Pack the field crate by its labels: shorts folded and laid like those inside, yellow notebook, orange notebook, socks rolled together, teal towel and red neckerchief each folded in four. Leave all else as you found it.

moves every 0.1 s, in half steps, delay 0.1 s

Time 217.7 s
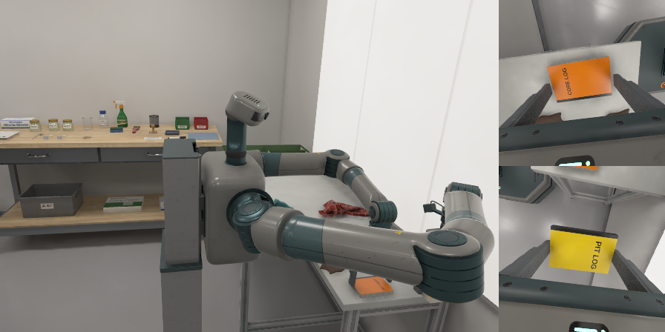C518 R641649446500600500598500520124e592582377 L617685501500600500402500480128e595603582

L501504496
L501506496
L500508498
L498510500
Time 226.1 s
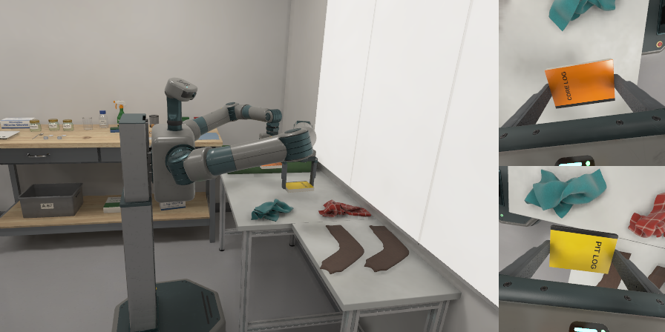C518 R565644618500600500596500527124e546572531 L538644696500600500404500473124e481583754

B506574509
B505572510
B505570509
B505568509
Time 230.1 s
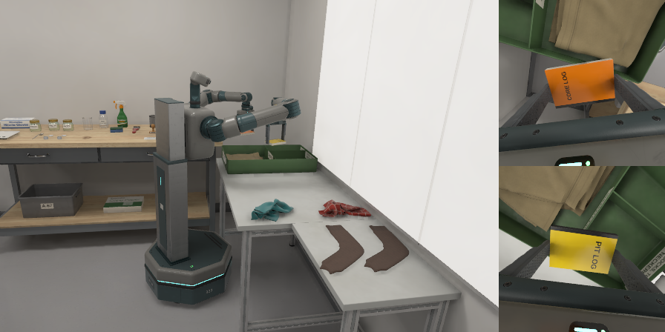C518 R555644819500600500581500559124e566572735 L502644883500600500419500441124e426583921

hold
R502502532500508500500 L494494499500508500500
R507506568500516500500 L492490499500516500500
R511512595500522500500 L488488502500522500500
R515512605500524498500 L488488504500524500500
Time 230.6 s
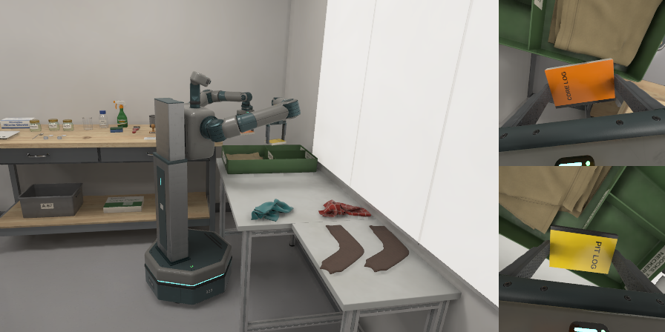C518 R555644823500600500583500556124e565572739 L502643883500600500417500444124e426583921

R515514605502526498500 L486488504500526500500
R515512605502526498500e470514605 L486486502500526500500
R515512605502526500500e465514608 L486486500500526500500
R515512605502526500500 L488486500500524500500
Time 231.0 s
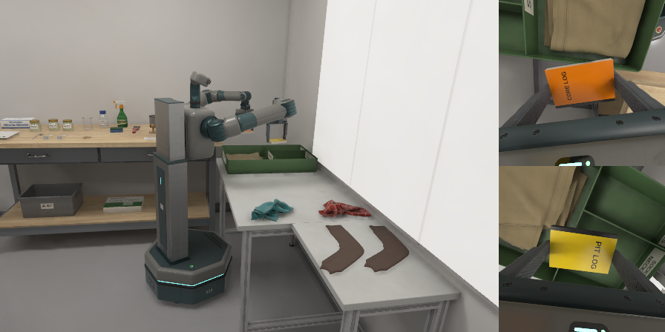C518 R558647841500600499590501543124e562575756 L500642884500600500410500457124e424583922

R515512605502526498500 L488488502500524500500
R517512605502526498500 L488488502500524500500
R515512605502524498500 L488488502500526500500
R514512599502524498500 L490488499500524500500
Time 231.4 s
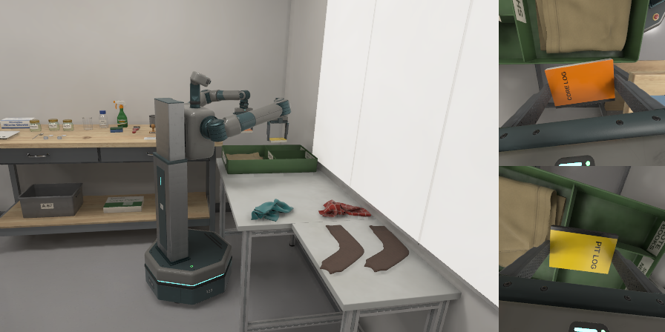C518 R561649859499600499596501529124e555578774 L498640885500600500404500470124e423583922

R510508569 L492490499500518500500
R505504536502510498500
hold
R502496498
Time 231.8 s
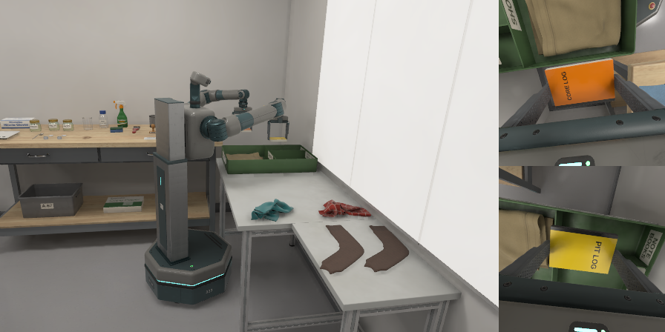C518 R563651872500600499598500519124e547582788 L497639885500600499402500481124e422583923

L499496496502500500500
hold
hold
hold
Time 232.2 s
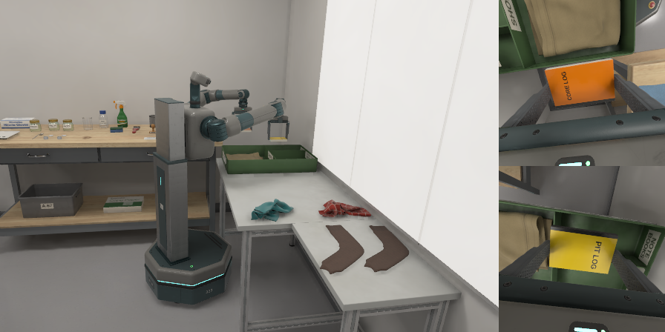C518 R564651872500600500598500518124e547582788 L497639885500600500402500482124e422583923

hold
R501496492 L501496494
hold
hold
hold
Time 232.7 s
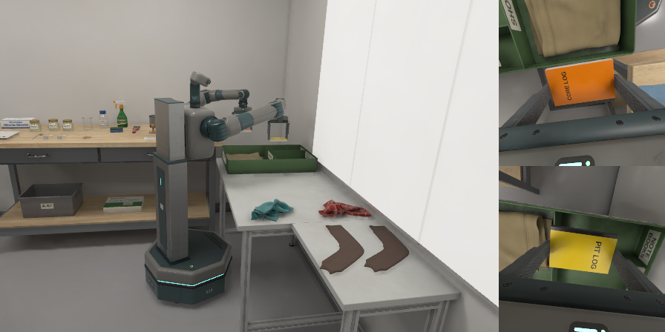C518 R564651872500600500598500518124e547582788 L497639885500600500402500482124e422583922

L499498496
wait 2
R504510499
R510524503
R515536504
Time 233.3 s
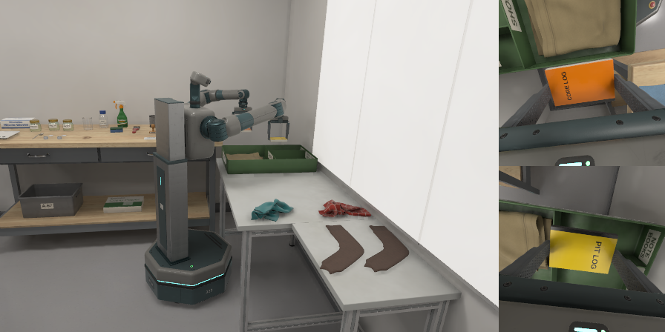C518 R564652872500600500598500518124e547582788 L497639885500600500402500482124e422583922

R519538505e491530519
R519536505e489528522
R517536504e491530519
R510544503e492534517
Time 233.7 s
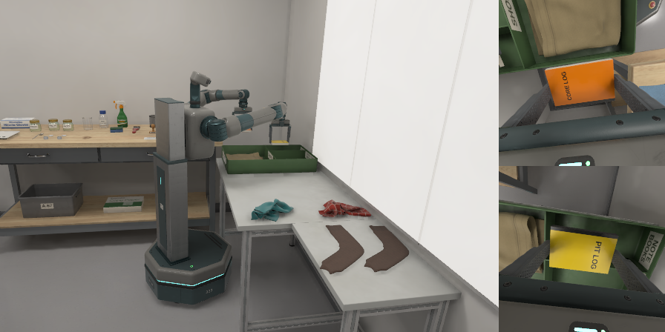C518 R567659873500600500598500518124e547587790 L497639885500600500402500482124e422583922

R506550499
R502554498
R499556496
R499556496
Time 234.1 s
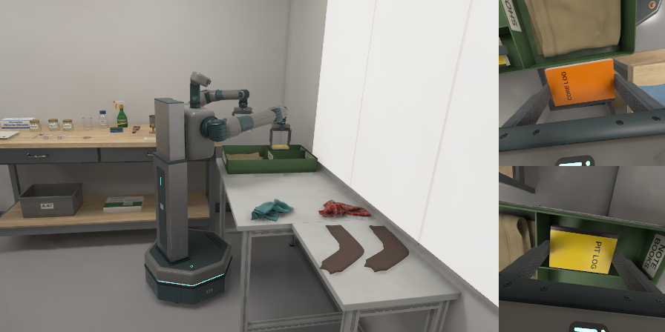C518 R568669874500600500598500518124e547593791 L497639885500600500402500482124e422583922

R499556496
R499558496
R497554496
R497546496
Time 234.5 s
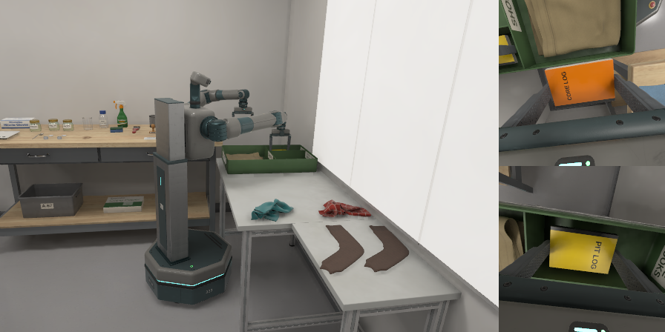C518 R569677874500600500598500518124e547597792 L497639885500600500402500482124e422583922

R498532498e491520511
R499526496
R499522496
R499520496
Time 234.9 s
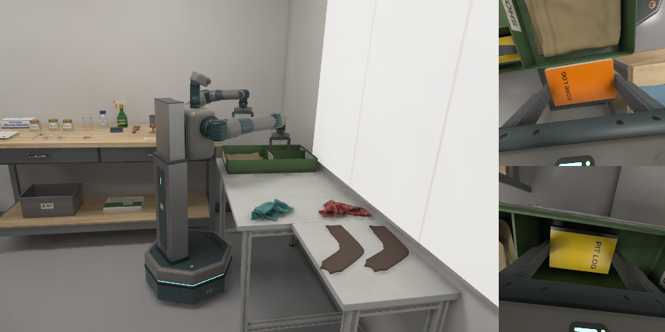C518 R568684874500600500598500518124e547601792 L497639885500600500402500482124e422583922

R499518496
R499512496
hold
hold
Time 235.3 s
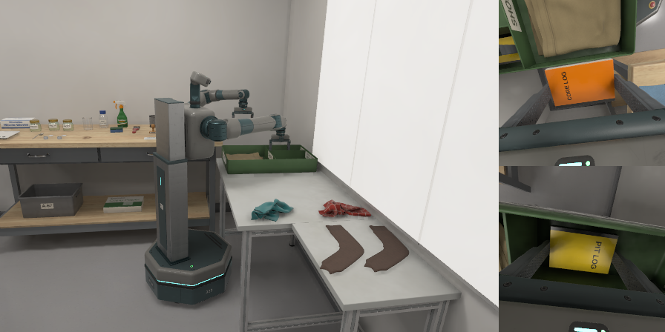C518 R568687874500600500598500518124e547603792 L497639885500600500402500482124e422583922

hold
R498500498
R498502498
hold
R499500496
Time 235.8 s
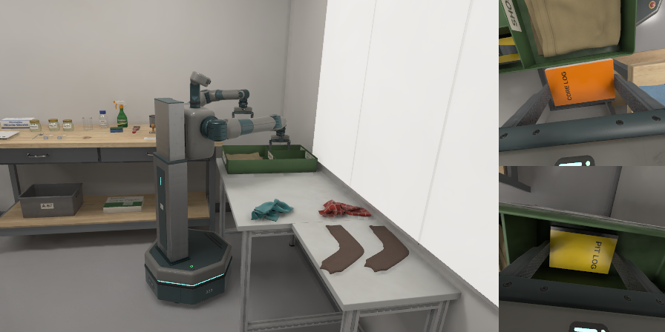C518 R568688874500600500598500518124e547604793 L497639885500600500402500482124e422583922

hold
hold
R499500496
R497502496
hold
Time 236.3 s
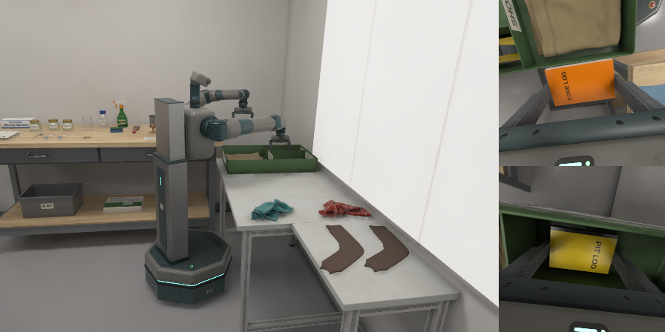C518 R568688874500600500598500518124e547604792 L497639885500600500402500482124e422583922

hold
R498502498500500500510
hold
R498500498
R499488496
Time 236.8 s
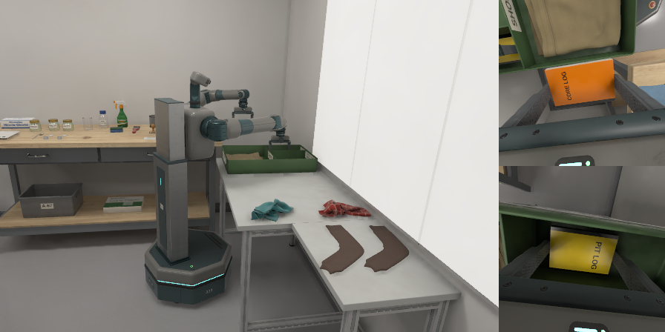C518 R568689874500600500598500518128e546605793 L497639885500600500402500482124e422583922

R499478496
R499470496
R499468496
R499466496
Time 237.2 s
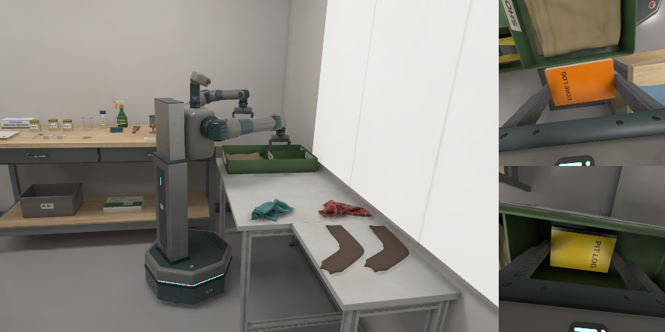C518 R568687874500600500598500518128e547603793 L497639885500600500402500482124e422583922

R499464496
R499446496
R499426496e494462501
R499410496e492452501
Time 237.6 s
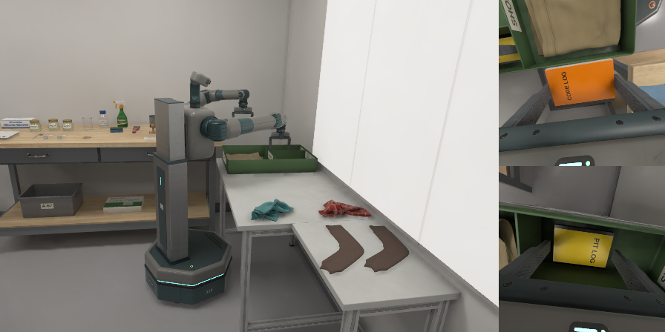C518 R568681874500600500598500518128e547600792 L497639885500600500402500482124e422583922

R497404496e490452503
R497404496e487454506
R497406492e490456501
R497418464e514450468
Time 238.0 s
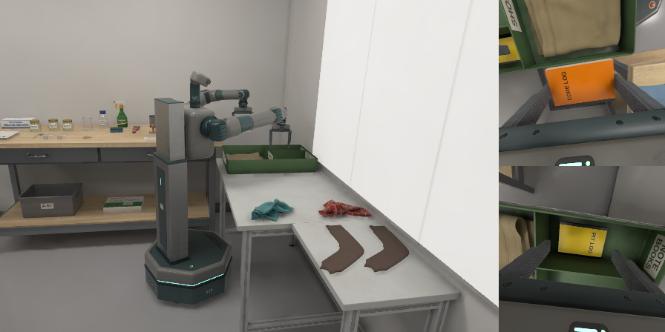C518 R568666874500600500598500518128e547591791 L497639885500600500402500482124e422583922

R494434430
R495446404
R493452394
R491454392
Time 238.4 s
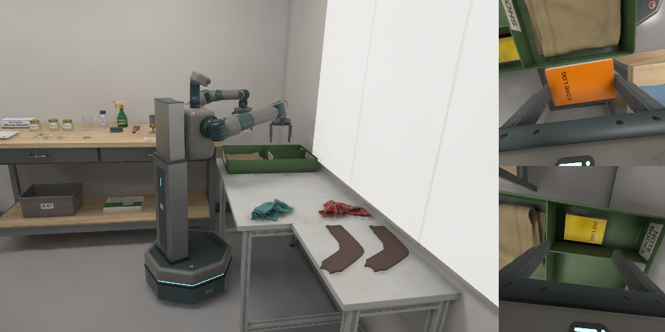C518 R568654866501600500598499518128e552582781 L497639885500600500402500482124e422583922

R490456398
R492468426
R496482458e510486468
hold
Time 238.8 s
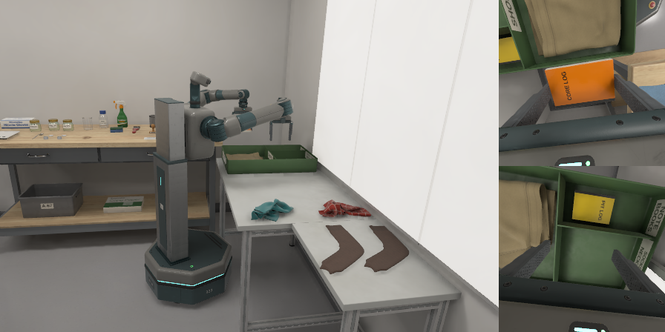C518 R566647850501600500598499518128e559576764 L497639884500600500402500482124e422583922

hold
hold
hold
R494496460 L533502491
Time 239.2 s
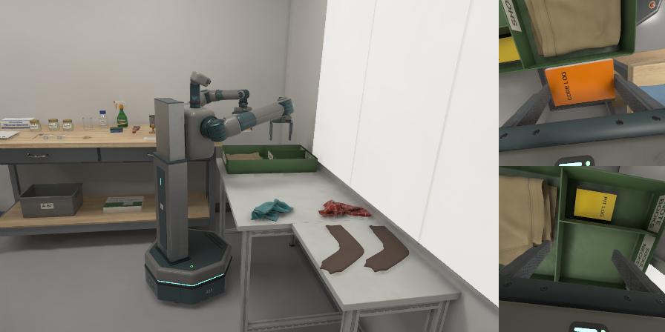C518 R566646848500600500598500518128e559574763 L497639885500600500402500482124e422583922

R491494424 L568508484e568498478
R491492394 L598514480
R492492382 L610514477
R488492383 L610514478
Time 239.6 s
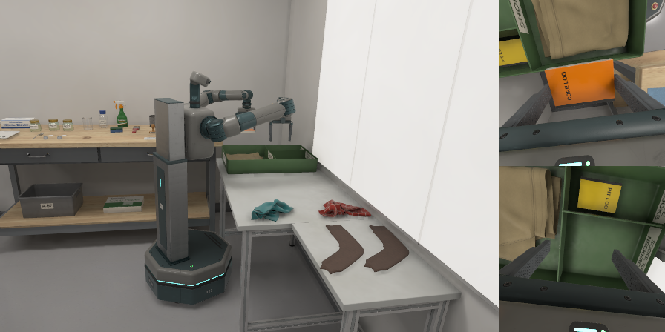C518 R565646837500600500598500518128e563573749 L508641882499600500402499482124e434583918

R486492385e519492392 L608516479
R486492385e513492393 L606516481
R486492385 L606516481
R486492383 L608516481
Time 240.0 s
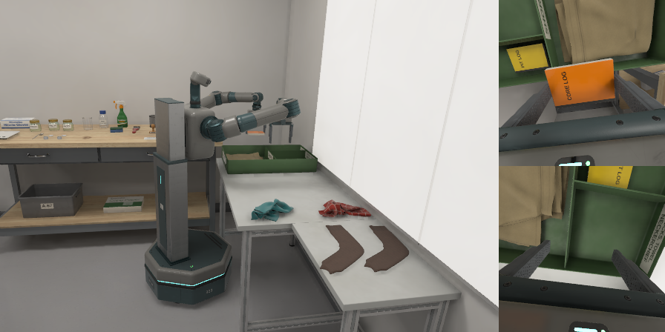C518 R563645820501600500598499518128e565571735 L524643879499600500402499482124e446584913

R487492391 L606516481
R491494420 L599520484
L587524488e577514441
R496496486 L580528493
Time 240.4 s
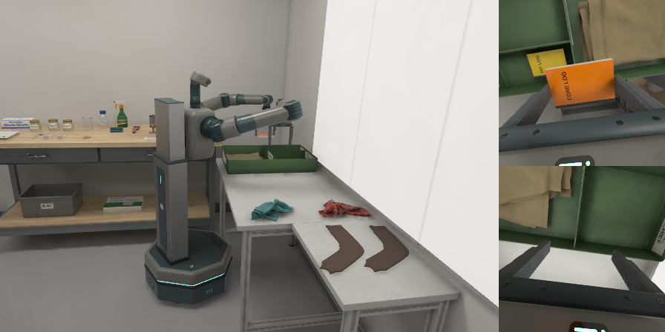C518 R561644801500600501598500518128e566572716 L544647876499600500402499482124e464587900

L576530497
L576532495
L576532495
L576532493
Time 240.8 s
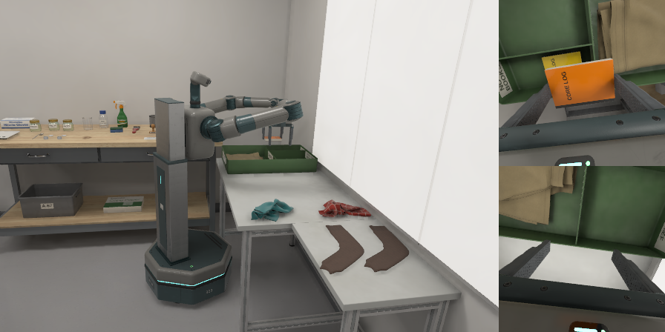C518 R561644801500600500598500518128e566572716 L555652875499600500402499482124e472589893

L572528494
L550520495
hold
hold
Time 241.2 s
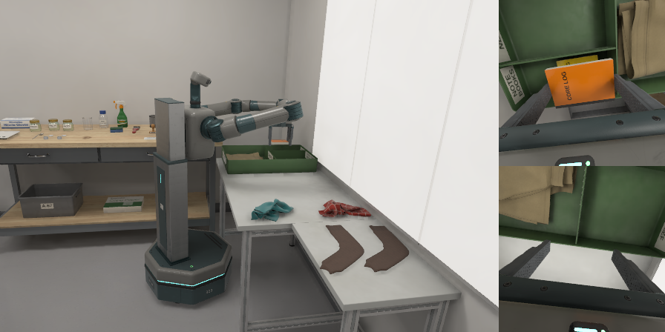C518 R561644801500600500598500518128e566572716 L567657873499600500402499482124e483593881

hold
hold
L498498500
hold
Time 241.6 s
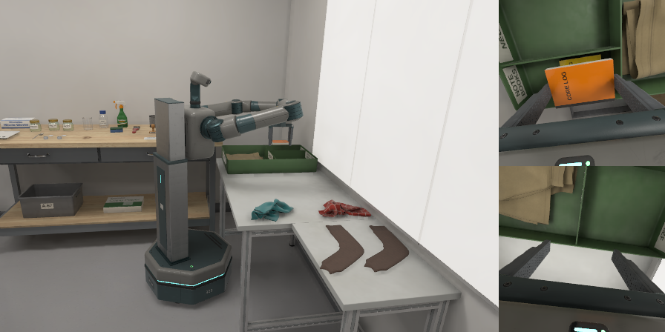C518 R561644801500600500598500518128e566572716 L568657874500600500402500482124e483594880

hold
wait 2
R494498503 L494496503
hold
R494498503 L494496503
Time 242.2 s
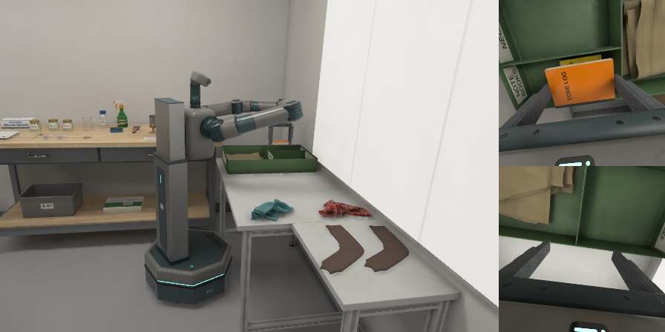C518 R561644801500600500598500518128e566572716 L569658874500600500402500482124e483594880

hold
hold
hold
L496518501
L496538501
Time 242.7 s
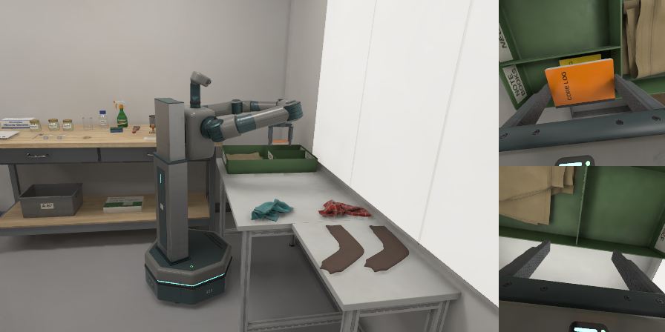C518 R561644801500600500598500518128e566572716 L568657874500600500402500482124e483594880

L496556499
L498560498e507534495
L496560499e504534497
L496560499e507536495
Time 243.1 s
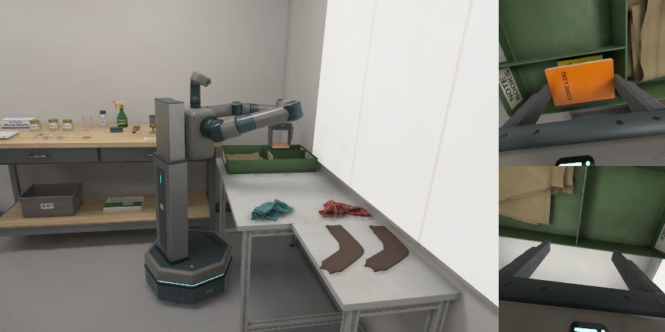C518 R561644801500600500598500518128e566572716 L569667874500600500402500482124e483599881

L496562499e503540495
L498560500e505538493
L496552501
L496538501
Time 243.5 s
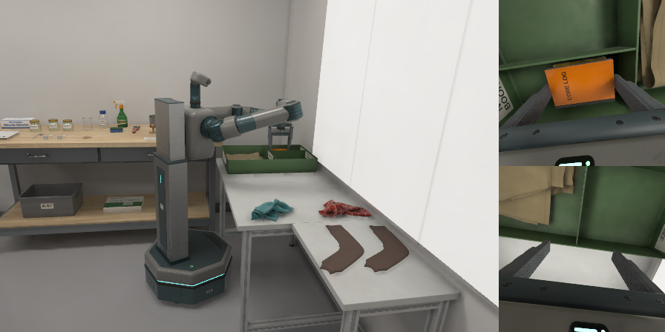C518 R561644801500600500598500518128e566572716 L568676874500600500402500482124e483604881

L496530499
L496526499
L496522499
L498516500
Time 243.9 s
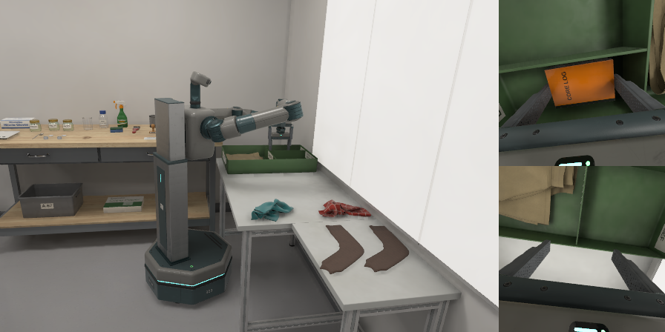C518 R561644801500600500598500518128e566572716 L568683874500600500402500482124e483608881

hold
hold
hold
L496502501500500500510
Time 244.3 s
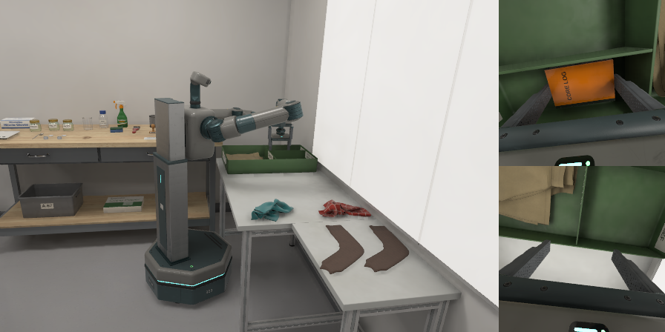C518 R561644801500600500598500518128e566572716 L568684874500600500402500482124e483609881

hold
L496500501
L496490499
L496480499
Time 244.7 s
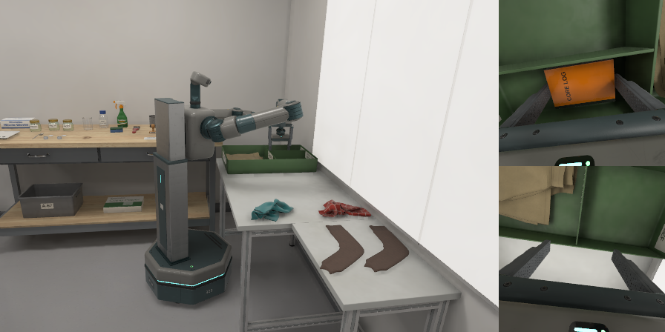C518 R561644801500600500598500518128e566572716 L568685874500600500402500482128e483609881

L496474499
L498474500
L498474500
L498470500
